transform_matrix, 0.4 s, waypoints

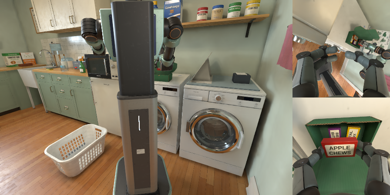R 624 -277 984, 23 -10 -97, 49 87 2, 76, tips 0 -50 146, 12 43 147, -12 43 146. L 688 152 1179, 19 -61 -77, -12 -79 60, 16, tips 0 17 130, 12 -16 130, -12 -16 131. Base. Camera -796 12 1195, 93 -8 -35, -10 -99 -3
right matrix: -0.841 0.490 0.231 0.624 0.479 0.871 -0.105 -0.277 -0.252 0.022 -0.967 0.984; gripper: 0.076; thumb: 0.000 -0.050 0.146; index: 0.012 0.043 0.147; middle: -0.012 0.043 0.146
left matrix: 0.974 -0.121 0.193 0.688 0.023 -0.792 -0.610 0.152 0.226 0.598 -0.769 1.179; gripper: 0.016; thumb: 0.000 0.017 0.130; index: 0.012 -0.016 0.130; middle: -0.012 -0.016 0.131
base: 0.000 0.000 0.000

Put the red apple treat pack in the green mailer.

right matrix: -0.846 0.501 0.184 0.627 0.491 0.865 -0.102 -0.268 -0.210 0.004 -0.978 0.973; gripper: 0.061; thumb: 0.000 -0.039 0.145; index: 0.012 0.033 0.146; middle: -0.012 0.033 0.146
left matrix: 0.974 -0.121 0.192 0.687 0.022 -0.792 -0.610 0.152 0.226 0.599 -0.768 1.180
